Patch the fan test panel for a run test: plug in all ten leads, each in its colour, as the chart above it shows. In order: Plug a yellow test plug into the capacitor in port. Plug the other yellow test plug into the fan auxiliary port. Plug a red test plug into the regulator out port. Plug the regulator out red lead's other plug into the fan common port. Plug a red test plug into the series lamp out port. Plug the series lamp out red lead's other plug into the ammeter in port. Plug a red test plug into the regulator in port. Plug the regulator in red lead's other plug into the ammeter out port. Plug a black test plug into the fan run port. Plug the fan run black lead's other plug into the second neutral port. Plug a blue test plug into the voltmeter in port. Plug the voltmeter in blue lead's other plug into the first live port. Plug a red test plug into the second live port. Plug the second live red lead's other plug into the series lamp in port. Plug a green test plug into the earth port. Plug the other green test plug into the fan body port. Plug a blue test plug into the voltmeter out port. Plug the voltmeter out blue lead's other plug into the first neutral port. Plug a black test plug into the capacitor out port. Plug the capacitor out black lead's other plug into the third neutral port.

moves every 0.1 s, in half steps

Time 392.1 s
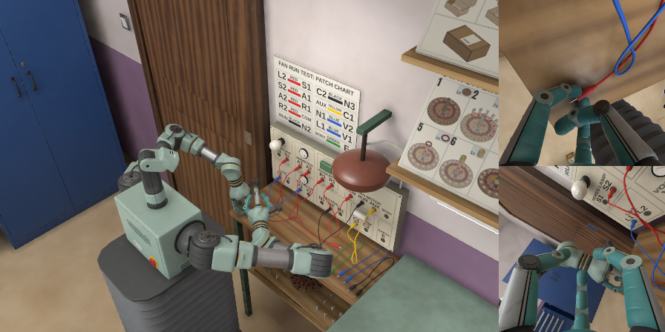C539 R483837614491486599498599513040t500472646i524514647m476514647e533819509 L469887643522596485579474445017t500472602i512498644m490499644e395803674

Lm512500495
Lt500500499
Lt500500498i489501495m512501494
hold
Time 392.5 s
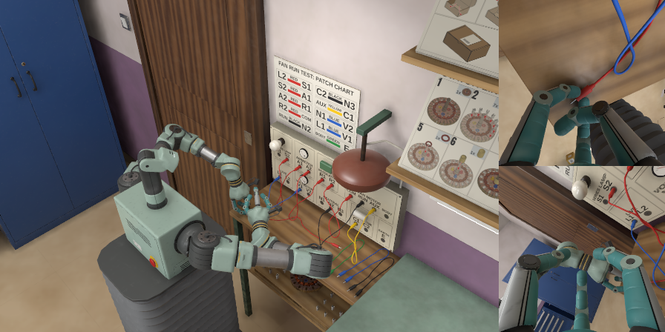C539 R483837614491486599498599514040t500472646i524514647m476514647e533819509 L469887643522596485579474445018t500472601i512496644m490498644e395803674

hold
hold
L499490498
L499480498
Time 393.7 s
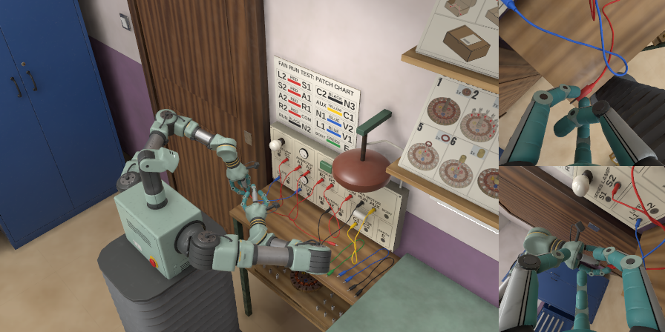C539 R480836620491486599498599514040t500472646i524514647m476514647e532820514 L470858646527596492545480413018t500472600i512496644m490499644e390785675

R453502594e480514613 L501374520525580474500
R457508595 L501384520524574475500
R466518588 L500408513517558480500
R477526576 L501432507513542484500
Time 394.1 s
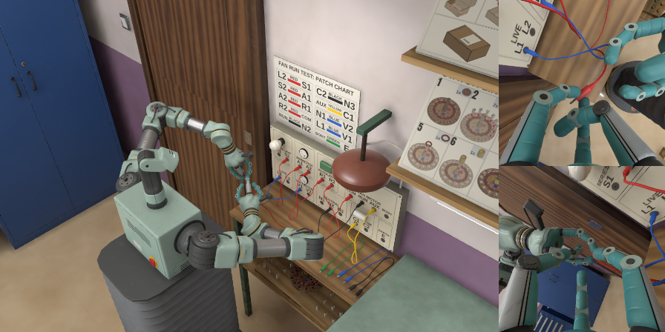C539 R474838634491486599498599514040t500472646i524514647m476514647e529822530 L470842649536593491508488401018t500472600i512496644m490499644e383775674

R486526558 L500460503508526491500
R493522542 L500478500
hold
R497506513
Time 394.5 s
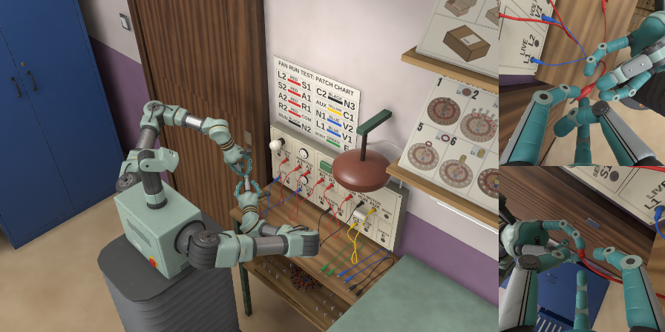C539 R472842641491486599498599514040t500472646i524514647m476514647e526826537 L470838650538592491500490400018t500472600i512496644m490499644e381773674

hold
hold
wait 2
R500496500501498494500t500504501i495497500m505497500
R501494504500494490500
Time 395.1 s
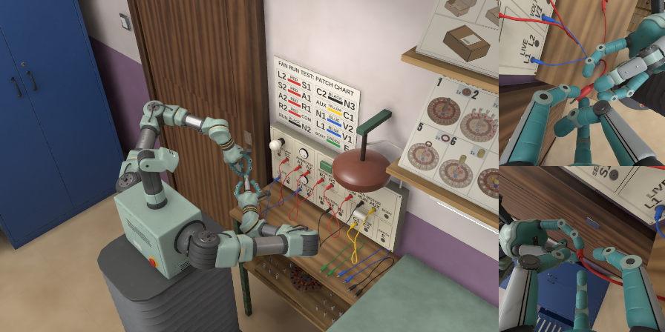C539 R472842641491486599498599513038t500473646i523514647m477513647e525826538 L470838650538592491500490400018t500472600i512496644m490499644e381773674

R502490512497490481500t500505500i495497500m505497500
R503488516495486475500t500506500i495497500m505497500
R503488516495486475500t500506500i495497500m505497500
R502490514496488477500t500505500i495497500m505497500
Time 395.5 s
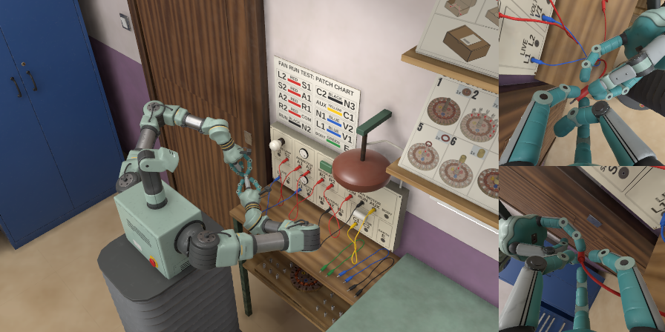C539 R473841644484489598508599512023t500480647i517510647m484510647e527820539 L470838650538592491500490400018t500472600i512496644m490499644e381773674

R500492510497492484500t500506500i495497500m505497500
Rt500506500i495497500m505497500
Rt500506500i495497500m506497500
Rt500506499i495497499m506497499
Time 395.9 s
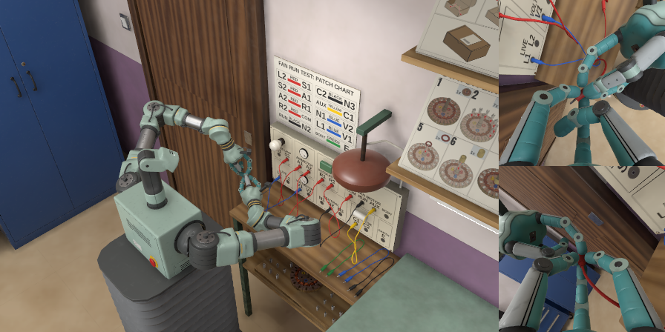C539 R473840645480491598514598511010t500487647i512507647m489507648e527816540 L470838650538592491500490400018t500472600i512496644m490499644e381773674

Rt500502499i498499499m503498498
Rt500509495i488493492m513492491
Rt500517490i477487484m523486483
Rt500523485i472484477m529483476
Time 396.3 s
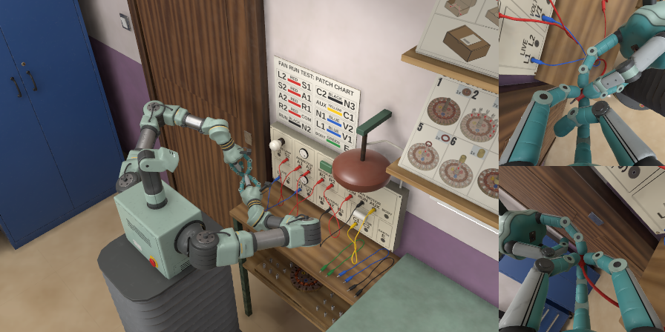C539 R473840645480492598514598511006t500489646i510506646m490506647e527815540 L470838650538592491500490401018t500472600i512496644m490499644e381773674

Rt500520488i475486481m526485480
Rt500515492i480489487m521488486
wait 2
Lt500500501i508495499m492495499
Lt500500502
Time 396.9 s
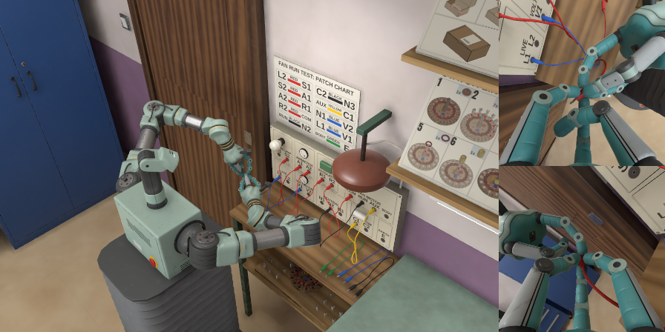C539 R473840645480492598514598511006t500489646i510506646m490506647e527815540 L470838650538592491500490401019t500472601i514495644m490498643e381773674

Li508495498m492495499
Li505497501m492495501
Li500499503m497496503
Lt500500498i496500503m501497503
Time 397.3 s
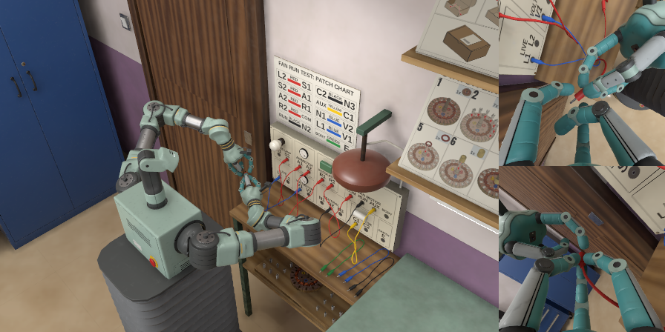C539 R473840645480492598514598511006t500489646i510506646m490506647e527816540 L470838650538592491500490401032t500472602i521490644m480492644e381773674

Li496500503m503499503
Li497500501
hold
hold
L497486505t500500501
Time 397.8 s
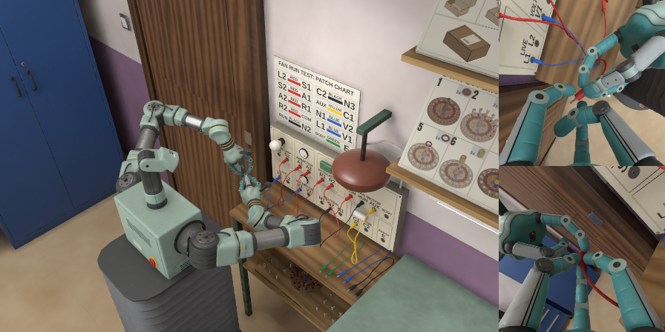C539 R473840645480492598514598511006t500489646i510506646m490506647e527816540 L470838650538592491500490401029t500472600i517490646m483491647e381773674

R499498496 L494476515500498500500t500500502
R499496483501502502500 L487462521501492502500
R499494464504504505500 L479458522502484506500
R498492434505510509500e511520457 L471464511505474509500
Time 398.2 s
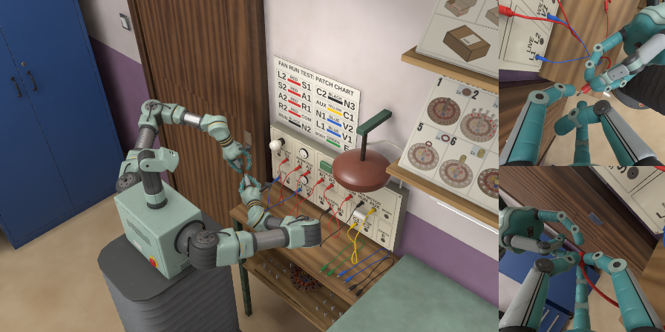C539 R473840644481491598514598512006t500489646i510506646m490506647e528816539 L469835653537592492502490401029t500472602i517490646m483491647e379771674

R499488405507514512500 L463476499507464512500
R498486379510518515500 L459486488509458514500
R500486365513522518500 L458492480510452515500
R499484364513522518500t500517490i479488485m522487484 L455496477510450518500
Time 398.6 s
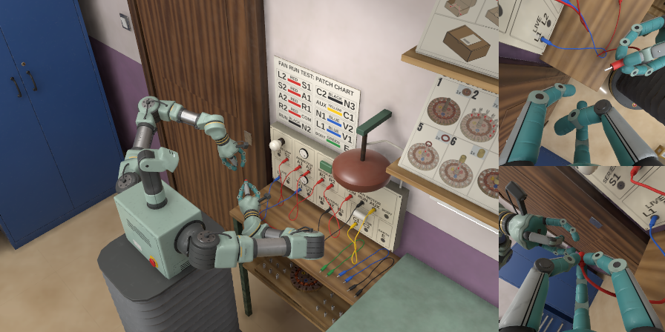C539 R473839629489486598508599515006t500489646i510506646m490506647e530822528 L463832653532595502522494403029t500472602i517490646m483491647e378766672

R501486372513522518500t500519489i476487483m525486482e494560409 L455498477510450518500
R503494404509524514500t500521487i474485480m527484479 L455500477507450518500
R505510444505530512500t500522486i473485478m528484477 L455500477507450518500
R513536500498544510500 L455500477505450519500
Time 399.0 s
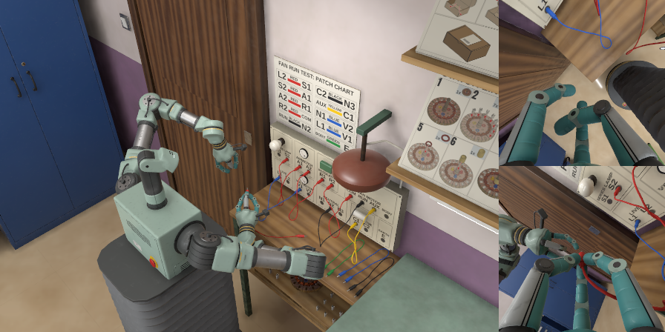C539 R474838612503481598502598519006t500489646i510506646m491506646e528831517 L457832650521597513547501412029t500472602i517490646m483491647e381761670

R520560546489560509500 L455498480504450520500
R528584584484576508500t500519489i476486482m526485481 L455500480503450519500e527472483
R532598604479586509500t500520487i474485480m527484479 L455500480501450520500
R536604613478588511500t500521487i473485479m528484478 L454500479501450520500
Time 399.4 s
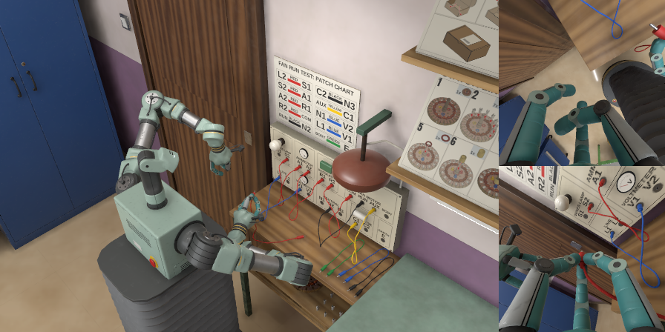C539 R479848621535487593503599513006t500489646i510506646m491506646e515851527 L450832647508598518567508426029t500472602i517490646m483491647e385757668

R542600613478584511500e340608620 L454500479498450520500
R551584606481570511500e371564607 L455498477498450520500
R562564599485552507500 L457498479495450519500
R573544591489532506500 L457498479494450518500
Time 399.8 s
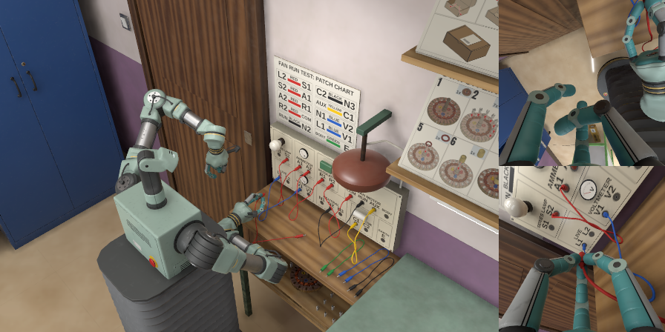C539 R487862637568498573501600502005t500489646i509506646m491506646e495864543 L443833644493598517583515446029t500472602i517490646m483491647e388755666

R580528584 L457500479494450518500
R582518580 L457500479494452518500
R578512573 L459500479494456518500
R565508560 L468498483494464515500
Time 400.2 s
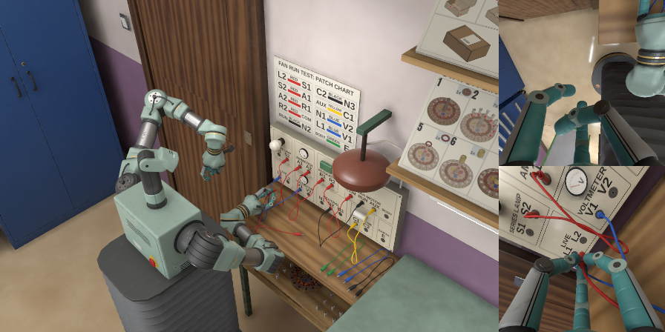C539 R498867650573501568500600499005t500489646i509506646m491506646e494860551 L436833641481598510592522467029t500472602i517490646m483491647e388756667

R549504543 L474498488496472511500
R529500525 L484498490
R516498510t500516491i479488485m522487484
R507498502t500515492i480488487m521488486
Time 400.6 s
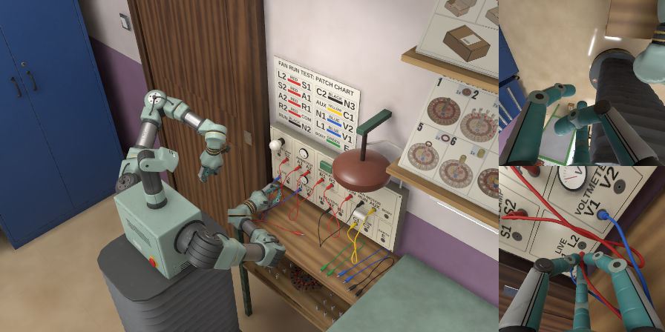C539 R504868656573501568500600499006t500489646i510506646m491506646e495857555 L433833640475597506594525478029t500472602i517490646m483491647e387757667

L499498496500498500500
hold
hold
R505496503502500499500
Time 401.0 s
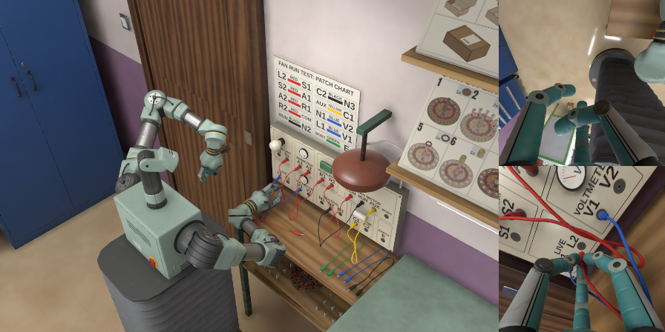C539 R505868656573501568499600499006t500489646i510506646m491506647e495856555 L433833640475597506594525478029t500472602i517490646m483491647e387757667

R510496509e503486516
R517496517502502499500
R522498521502502499500
R524498522
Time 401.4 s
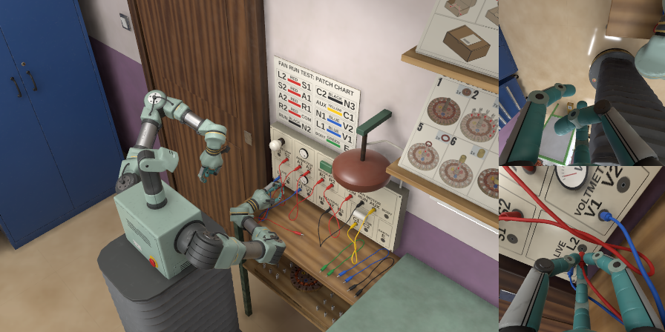C539 R507868659573500568500600500006t500489646i510506646m491506647e495855557 L433833640475597506594525478029t500472602i517490646m483491647e387757667

R522498521
R521496519
R521496516
R521496516t500517490i478488485m522487484
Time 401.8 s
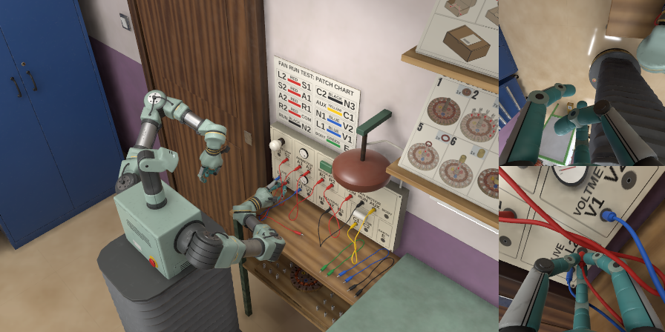C539 R510868662574500568500600500006t500489646i510506646m491506647e495853559 L432833639475597506594525478029t500472602i517490646m483491647e387757667

R524496516t500519488i476486482m525485481
R520496515t500521487i474485480m527484479
Rt500522487i473484479m528484478
R517496512
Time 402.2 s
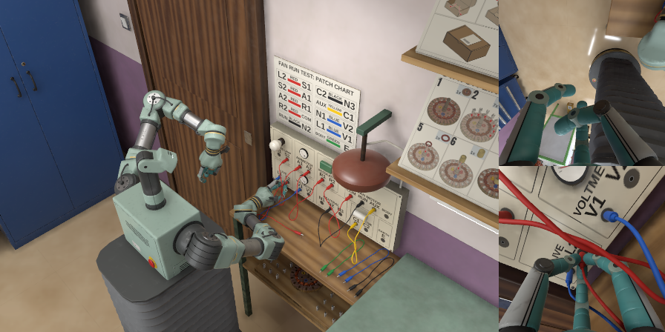C539 R510868662573500568500600500005t500490646i510505646m491506646e495852560 L432833639475597506594525478029t500472602i517490646m483491647e387757667

Rt500521487
hold
hold
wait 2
R510496502
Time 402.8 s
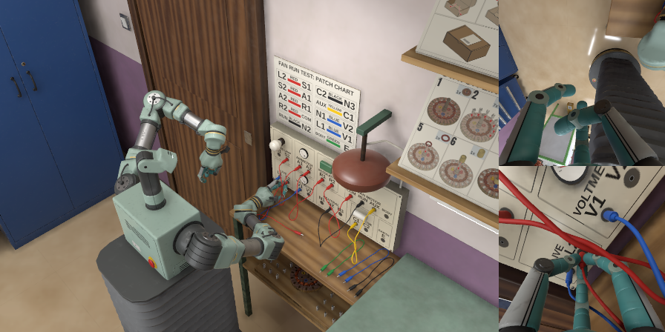C539 R511868662573500568500600500005t500490645i510505646m491506646e495852560 L432833639475597506594525478029t500472602i517490646m483491647e387757667

R503496495
hold
R502496496
hold
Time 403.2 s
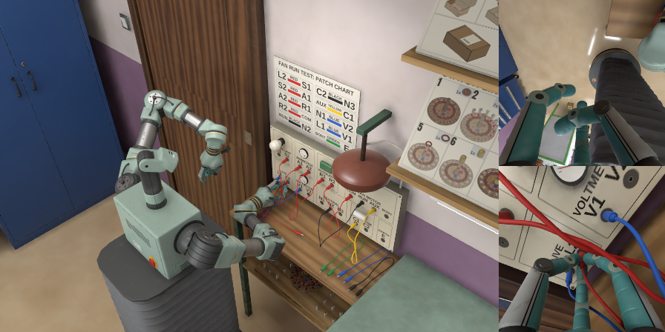C539 R510868662573500568500600500005t500490646i510505646m491506646e495852559 L433833640475597506594525478029t500472602i517490646m483491647e387757667

hold
hold
hold
hold
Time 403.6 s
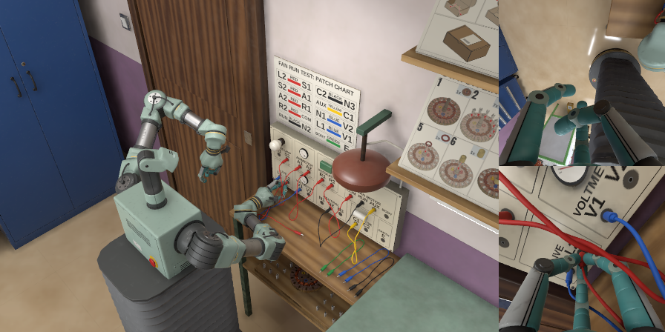C539 R510868662573500568500600500005t500490646i510505646m491506646e495852559 L433833640475597506594525478029t500472602i517490646m483491647e387757667

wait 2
R503498497
R506498498
R510498502
R515498506
R518496509
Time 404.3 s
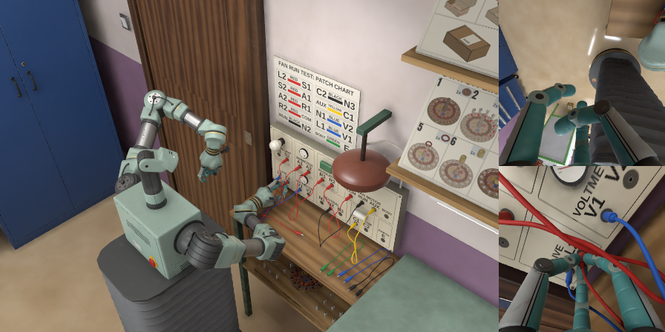C539 R511868662573500568500600500005t500490646i510505646m491506646e495852559 L432833639475597506594525478029t500472602i517490646m483491647e387757667

R519496510
hold
hold
hold
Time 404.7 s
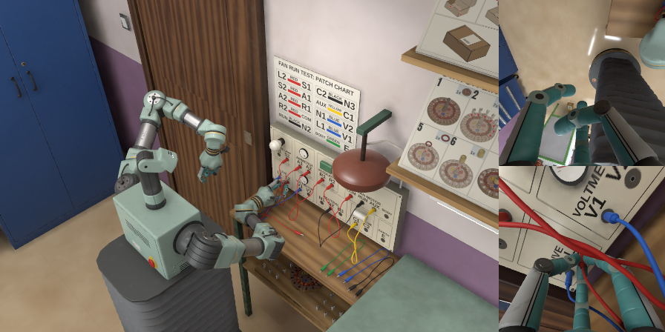C539 R511868663573500568500600500005t500490646i510505646m491506646e495852560 L432833639475597506594525478029t500472602i517490646m483491647e387757667

hold
hold
R507496499
R505496496
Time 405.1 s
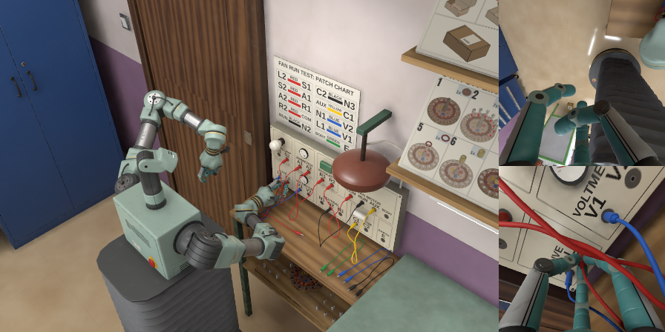C539 R511868663573500568500600500005t500490646i510505646m491506646e495852560 L432833639475597506594525478029t500472602i517490646m483491647e387757667

R501498494
R499498493
hold
hold
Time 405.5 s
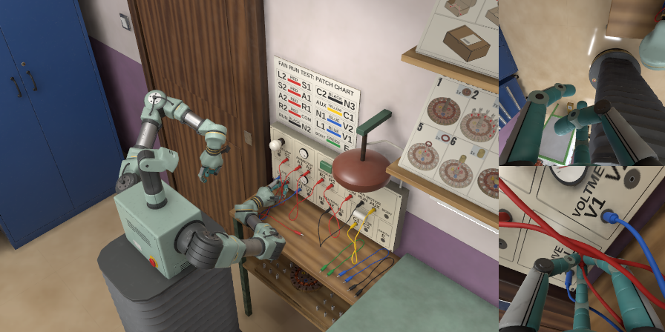C539 R511868663573500568500600500005t500489646i510505646m491506646e495852559 L433833640475597506594525478029t500472602i517490646m483491647e387757667

hold
Rt500516491i479488485m522487484
Rt500515492i480489487m521488486
hold
R499496496
hold
Rt500513492i483490488m518490487 L502498496
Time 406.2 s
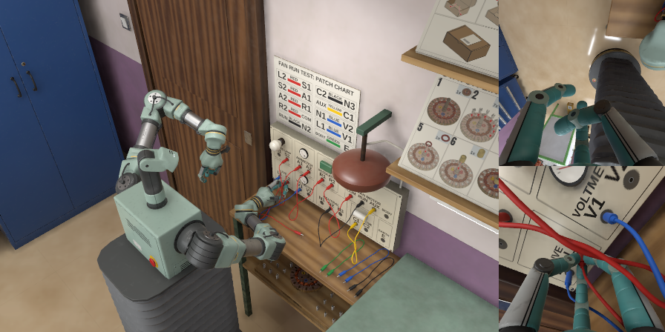C539 R511868662573500568500600500006t500489646i510505646m490506647e495852559 L433833640475597506594525478029t500472602i517490646m483491647e387757667

Rt500501497i495497495m506497495 L503496495499502498500
R500496497t500488500i509505499m491505499 L509496492497504497500
R500496497t500484501i514509501m486508501 L515496487498508494500
R500496497t500485501i515510501m485509501 L521496485498510491500
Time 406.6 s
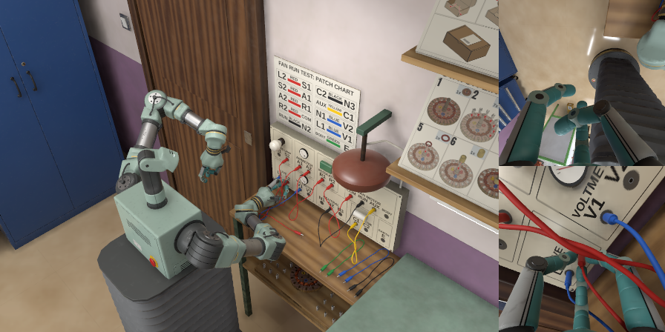C539 R512868662574500568500600500023t500479646i516509645m484509646e495852559 L434833639476597505594524477029t500472602i517490646m483491647e387757667

Rt500493501i508505502m487508501 L524498482497512490500
R499498496i503502500m491506500 L527498483497512490500
R491496489 L528498484495512488500
R476494478 L530496483495512488500
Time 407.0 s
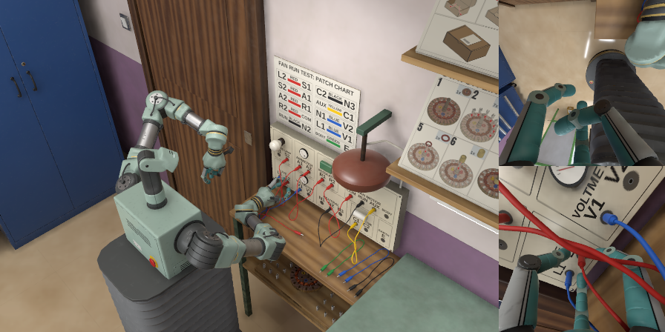C539 R511868662574500568500600500044t500472647i524514646m471516646e495852559 L438833637482598505594519471029t500472602i517490646m483491647e389758667

R458490459m500501500e501518479 L530496483495512488500
R442482439500496500500m501500500e511522463 L529496481497514490500
R434470420502488499500m502499500 L529498481497514490500
R439456405502470499500m503498500 L529498481495514488500
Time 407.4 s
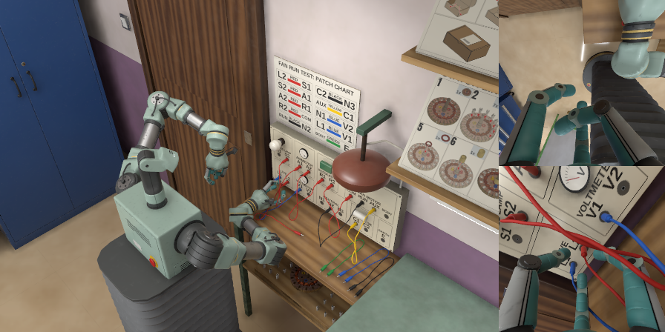C539 R504866655572500569500600500044t500471647i524514646m472517646e497855554 L442833635488599504592513464029t500472602i517490646m483491647e391759667

R457444395502450499500m503498500 L529498481495512488500
R480432392502430499500m503498500 L529496481495512488500
R499426389502414499500 L529496481495512488500
R507426390500406500500 L529498481495512488500
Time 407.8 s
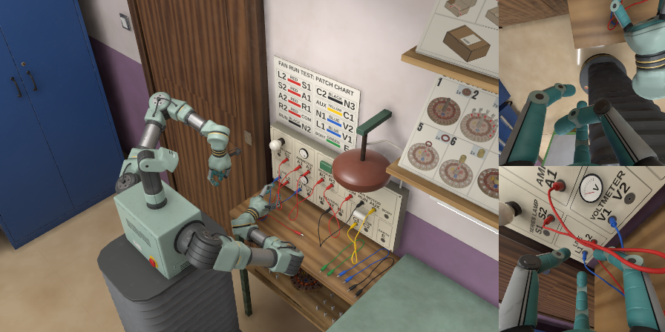C539 R499858641549499587501600501041t500471647i524514646m475515646e514848536 L447833633494600502591507458029t500472602i517490646m483491647e392760667

R512426392500404500500e631318329 L527498483497512490500
R509436404497414500500 L523498486497512490500
R509450423497430500500 L518498490
R505468446496450498500 L512498493498506494500
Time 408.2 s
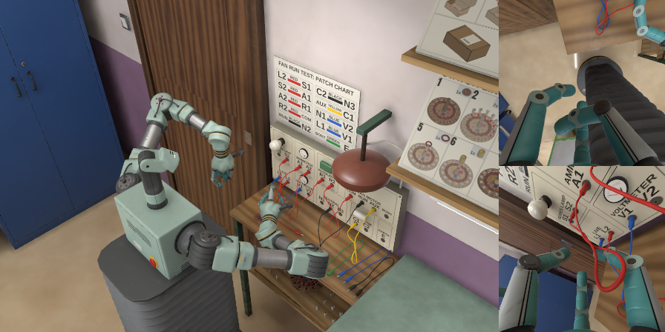C539 R500848627507498600500600502041t500471647i525515646m476514646e531824513 L451833631499600500588501453029t500472602i517490646m483491647e393761667

R503482469
hold
hold
hold
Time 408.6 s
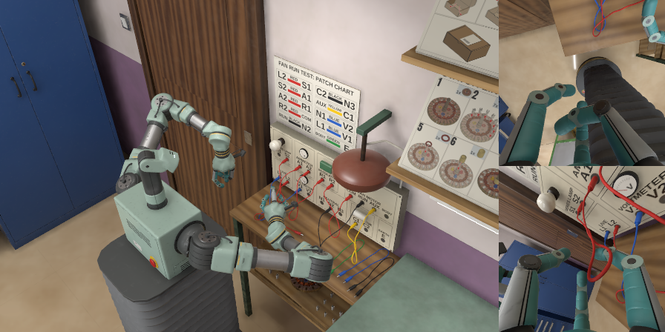C539 R500846623495500600501600500041t500471647i525515646m476514646e533819507 L452833630500600500587500451029t500472602i517490646m483491647e394761667

hold
hold
hold
hold
R497496500 L496498501
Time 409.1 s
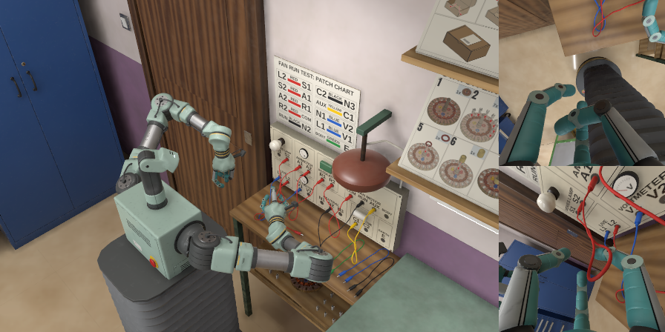C539 R500846623494500600501600500041t500471647i525515646m476514646e533819507 L452833630500600500587500451029t500472602i517490646m483491647e394761667

hold
hold
hold
hold
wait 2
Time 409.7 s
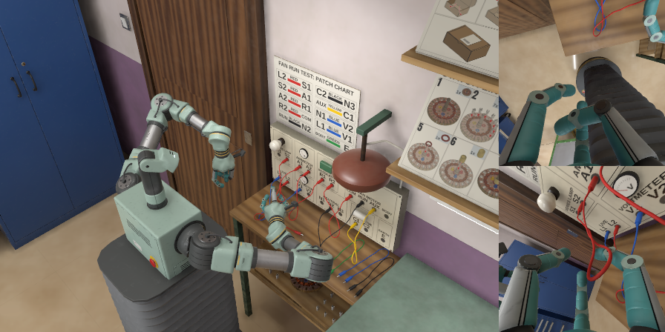C539 R500846623494500600501600500041t500471647i525515646m476514646e533819507 L452833630500600500587500451029t500472602i517490646m483491647e393761667

B501500499
B508499490
R497498500 B518498475
B526498462
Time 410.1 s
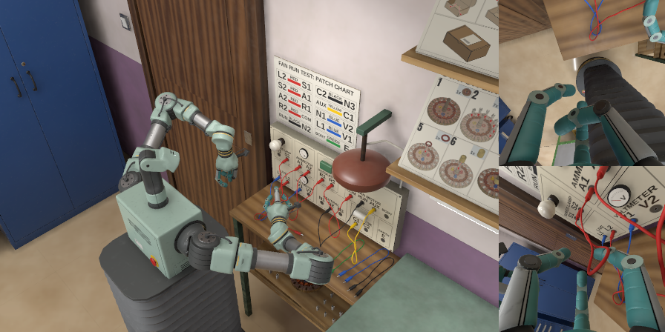C539 R506845621499500600501600500041t500471647i525515646m476514646e534819505 L458833630501600500585499448029t500472602i517490646m483491647e400761670

B526498463
B517499477
hold
hold
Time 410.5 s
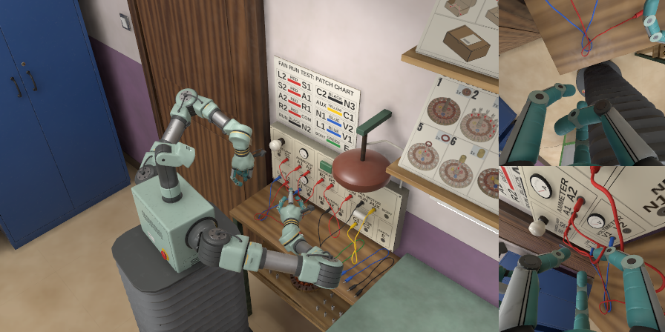C539 R517846620504500600500600500041t500471647i525515646m476514646e537819500 L470834631499600499582500443029t500472602i517490646m483491647e414761674

hold
hold
L507502505
hold
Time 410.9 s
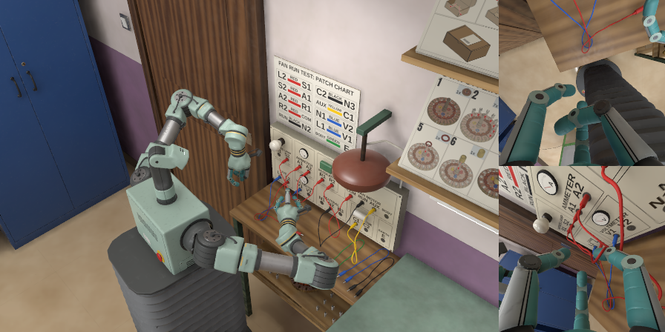C539 R515846619504500600501600500041t500471647i525515646m476514646e537819500 L468833631500600500582500443029t500472602i517490646m483491647e414761674

hold
hold
hold
hold
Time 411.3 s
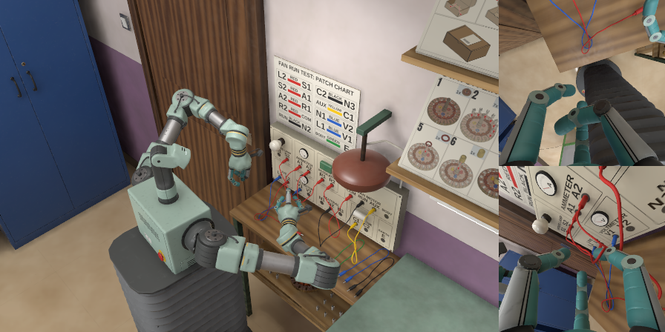C539 R515846619504500600501600500041t500471647i525515646m476514646e537819500 L468833631500600500582500443029t500472602i517490646m483491647e414761674

hold
hold
R496490483504498499500 L511508488
R492478460510496500500 L524520472
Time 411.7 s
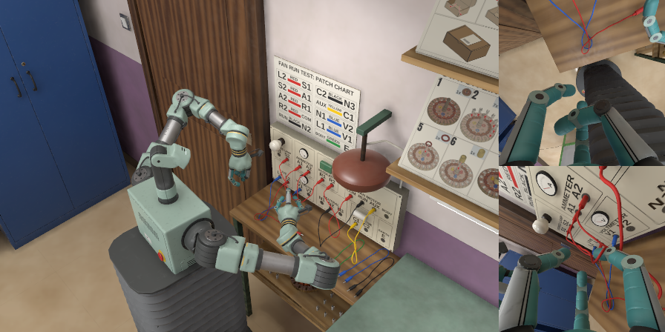C539 R515845619504499600501600501041t500471647i525515646m476514646e537819500 L469834630500600500582500443029t500472602i517490646m483491647e414761674

R493462420516494500500 L549542444501500502500
R495452384520492502500 L574560420
R511452356521490501500e463480352 L594578401
R524462337518488500500e451464338 L607588388501500502500
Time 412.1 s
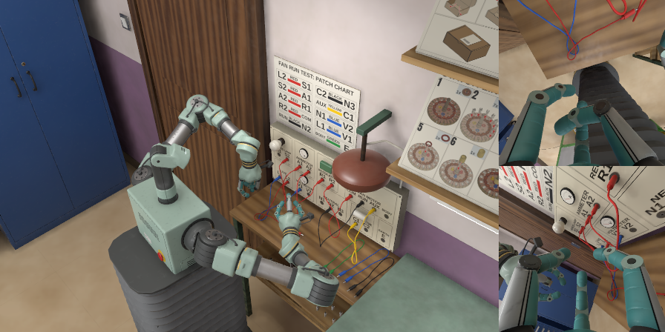C539 R516839602500490599500599510041t500471647i525515646m476514646e534819484 L480842620499600500582501443029t500472602i517490646m483491647e429765668

R542474328516486500500e443448344 L610592382501502502500
R549486327510486500500e438436354 L613594383503502500500
R550494341503486500500 L611596387503502500500
R543498363497488500500 L613596398503500500500
